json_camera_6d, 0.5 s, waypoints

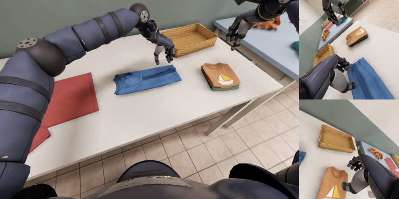R 337 -235 491, 0 56 83, 13 -82 56, 50, tips 15 15 124, 21 80 125, 4 79 125, -12 80 121, -27 82 109. L 67 -185 574, 0 58 82, -95 26 -19, 42, tips 15 -18 125, 21 -75 125, 4 -75 125, -13 -76 122, -28 -78 109. Base. Head -5 55. Camera 461, 0 -57 -82
{"right": {"position": [0.337, -0.235, 0.491], "rotation": [-0.991, -0.106, 0.076, 0.130, -0.821, 0.556], "gripper": 0.050, "thumb": [0.015, 0.015, 0.124], "index": [0.021, 0.080, 0.125], "middle": [0.004, 0.079, 0.125], "ring": [-0.012, 0.080, 0.121], "little": [-0.027, 0.082, 0.109]}, "left": {"position": [0.067, -0.185, 0.574], "rotation": [0.324, 0.771, -0.548, -0.946, 0.265, -0.187], "gripper": 0.042, "thumb": [0.015, -0.018, 0.125], "index": [0.021, -0.075, 0.125], "middle": [0.004, -0.075, 0.125], "ring": [-0.013, -0.076, 0.122], "little": [-0.028, -0.078, 0.109]}, "base": [0.000, 0.000, 0.000], "head": [-0.086, 0.959]}

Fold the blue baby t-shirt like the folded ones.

{"right": {"position": [0.366, -0.237, 0.481], "rotation": [-0.985, -0.142, 0.098, 0.172, -0.808, 0.564], "gripper": 0.050, "thumb": [0.015, 0.015, 0.124], "index": [0.021, 0.080, 0.125], "middle": [0.004, 0.079, 0.125], "ring": [-0.012, 0.080, 0.121], "little": [-0.027, 0.082, 0.109]}, "left": {"position": [0.115, -0.181, 0.604], "rotation": [0.275, 0.789, -0.550, -0.961, 0.225, -0.159], "gripper": 0.042, "thumb": [0.015, -0.018, 0.124], "index": [0.021, -0.075, 0.125], "middle": [0.004, -0.075, 0.125], "ring": [-0.013, -0.076, 0.122], "little": [-0.028, -0.078, 0.109]}, "base": [0.000, 0.000, -0.001], "head": [-0.088, 0.959]}
